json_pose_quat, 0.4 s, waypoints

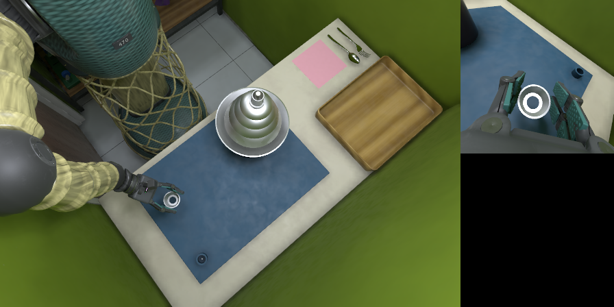R 595 -186 114, 65 38 -66, 51 -86 1, 56. Camera 780 -78 1116, -18 15 -97, 63 78 0
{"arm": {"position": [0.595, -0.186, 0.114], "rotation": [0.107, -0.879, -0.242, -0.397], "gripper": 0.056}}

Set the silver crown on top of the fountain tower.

{"arm": {"position": [0.604, -0.073, 0.232], "rotation": [0.134, -0.861, -0.301, -0.388], "gripper": 0.042}}
